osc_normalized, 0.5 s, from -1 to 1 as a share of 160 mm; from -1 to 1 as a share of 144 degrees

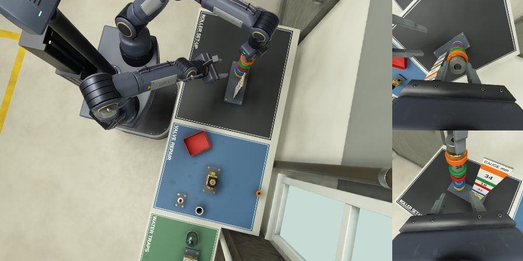R 473 89 208, 58 41 -70, 57 -82 0, 56. L 570 149 262, 0 0 -100, 61 79 0, 41. Base. Camera 451 -285 1252, -2 9 -100, 97 23 0

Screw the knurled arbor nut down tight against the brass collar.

[0.000, 0.000, 0.000, 0.000, 0.000, 0.000, -0.03, -0.002, -0.001, -0.006, 0.000, -0.001, -0.362, 0.44, 0.000, 0.000, 0.000]
